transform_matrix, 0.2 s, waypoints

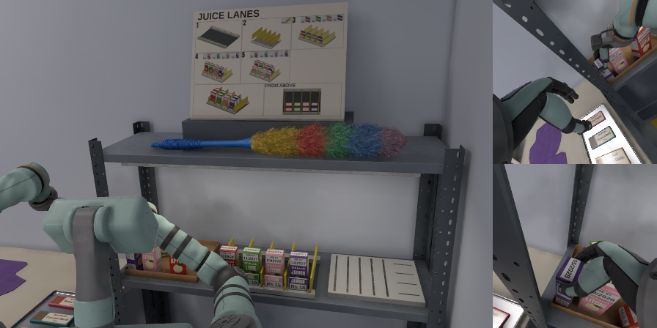R 628 84 81, 20 55 -81, 94 -35 0, 43, tips 12 11 104, 17 66 105, 4 66 105. L 492 209 187, 0 0 -100, -99 13 0, 48, tips 12 -9 104, 17 -70 105, 4 -70 105. Base. Camera -478 -273 648, 96 1 -29, -1 -100 -4
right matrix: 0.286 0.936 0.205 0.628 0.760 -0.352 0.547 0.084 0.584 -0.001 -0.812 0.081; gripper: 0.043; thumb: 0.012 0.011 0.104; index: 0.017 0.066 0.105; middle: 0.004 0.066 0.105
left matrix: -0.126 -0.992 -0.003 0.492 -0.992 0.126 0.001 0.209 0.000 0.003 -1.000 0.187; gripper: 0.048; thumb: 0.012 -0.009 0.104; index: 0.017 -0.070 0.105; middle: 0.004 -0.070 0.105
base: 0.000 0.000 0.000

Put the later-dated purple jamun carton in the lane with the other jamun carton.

right matrix: 0.281 0.939 0.200 0.628 0.765 -0.345 0.544 0.083 0.580 0.000 -0.815 0.096; gripper: 0.028; thumb: 0.015 0.034 0.100; index: 0.017 0.052 0.103; middle: 0.004 0.058 0.104
left matrix: -0.135 -0.991 0.002 0.492 -0.991 0.135 0.001 0.209 -0.001 -0.001 -1.000 0.187
